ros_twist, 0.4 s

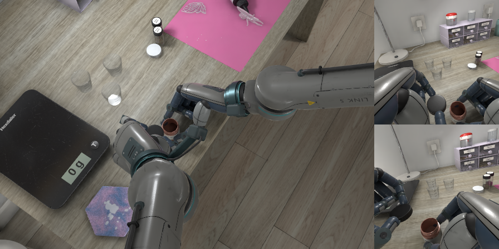R 675 130 19, -1 76 -65, 100 3 2, 11, tips 14 22 122, 16 63 122, 7 32 70, -8 29 65, -17 31 57. L 661 170 63, 19 -46 -87, -94 -35 -1, 12, tips 17 -25 104, 17 -70 105, 7 -34 78, -8 -29 70, -17 -31 62. Camera 392 276 745, 34 -22 -92, -59 -81 -2

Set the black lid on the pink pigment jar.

right_twist: {linear: {x: 0.000, y: 0.000, z: 0.000}, angular: {x: 0.00, y: 0.00, z: 0.00}}
right_gripper: {position: 0.000}
right_thumb: {thumb_x: 0.000, thumb_y: 0.000, thumb_z: 0.000}
right_index: {index_x: 0.000, index_y: 0.000, index_z: 0.000}
right_middle: {middle_x: 0.000, middle_y: 0.000, middle_z: 0.000}
right_ring: {ring_x: 0.000, ring_y: 0.000, ring_z: 0.000}
right_little: {little_x: 0.000, little_y: 0.000, little_z: 0.000}
left_twist: {linear: {x: 0.015, y: -0.078, z: -0.034}, angular: {x: 0.00, y: 0.00, z: 0.00}}
left_gripper: {position: 0.008}
left_thumb: {thumb_x: 0.000, thumb_y: 0.000, thumb_z: 0.000}
left_index: {index_x: 0.000, index_y: 0.000, index_z: 0.000}
left_middle: {middle_x: 0.000, middle_y: 0.000, middle_z: 0.000}
left_ring: {ring_x: 0.000, ring_y: 0.000, ring_z: 0.000}
left_little: {little_x: 0.000, little_y: 0.000, little_z: 0.000}
